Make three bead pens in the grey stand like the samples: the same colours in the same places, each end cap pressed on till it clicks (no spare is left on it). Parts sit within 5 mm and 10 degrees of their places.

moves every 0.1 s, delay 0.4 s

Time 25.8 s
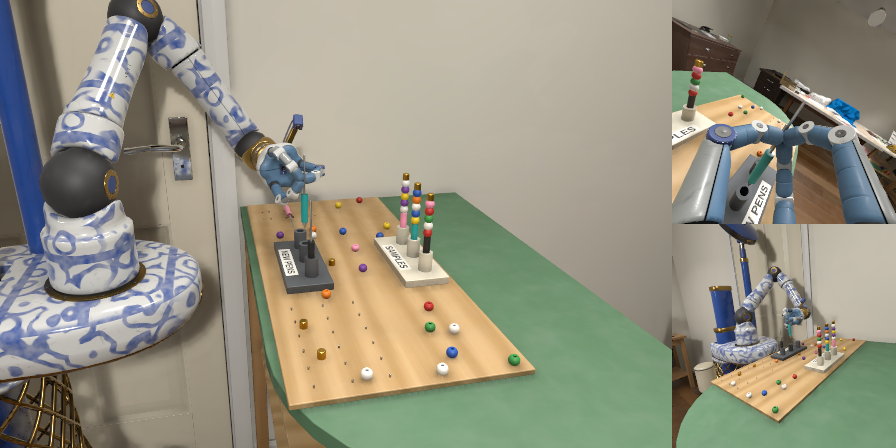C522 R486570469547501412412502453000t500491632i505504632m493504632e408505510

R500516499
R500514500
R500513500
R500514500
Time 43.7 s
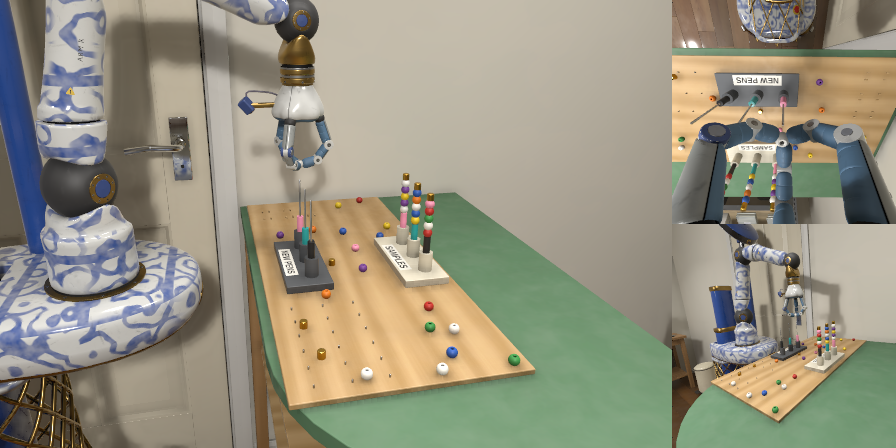C522 R483568485500600500529500596010t500486632i510506633m489507632e409482460

R501516501
R500514501
R500516500
R500520500
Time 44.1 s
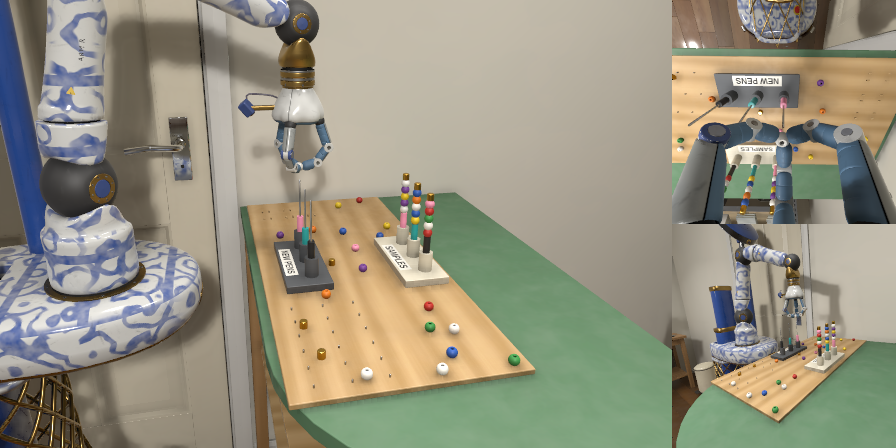C522 R483570485500600500529500596010t500486632i510506633m489507632e410483460

R500528500
R500533500
R500530500
R500522500i496496497m503497498e506504513
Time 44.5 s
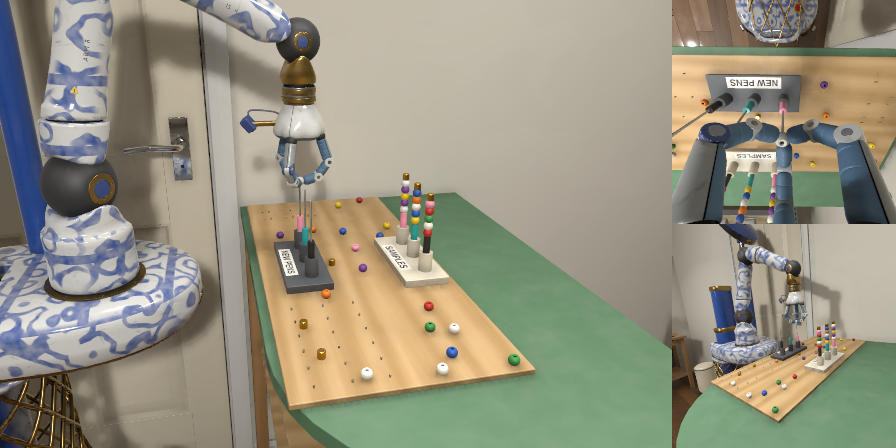C522 R483578486500600500529500596010t500486632i510506633m489507632e412483464

R500511500e502502508
hold
hold
hold
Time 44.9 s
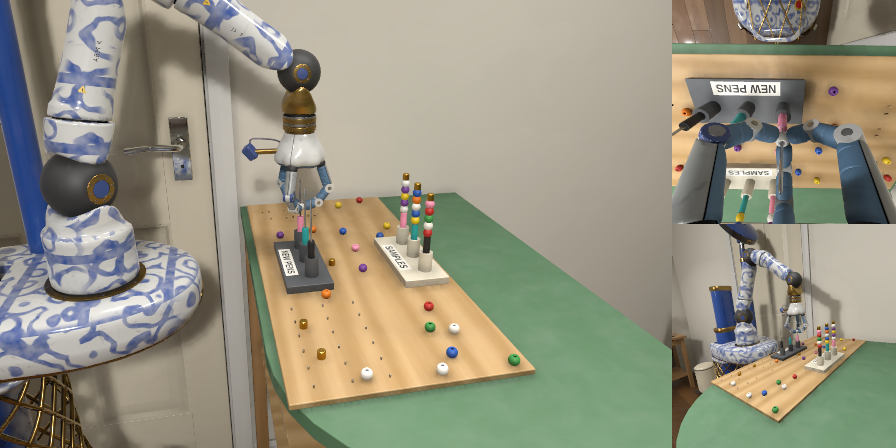C522 R483590486499600500529500596010t500486632i510506633m489507632e415485469

hold
R500500500t500502499i498498499m502499499
R500501500t500500499i499500500m501500500
Rt500499500i501500500m499500500
Rt500498500i502501500m498501500
Rt500498500m498501500
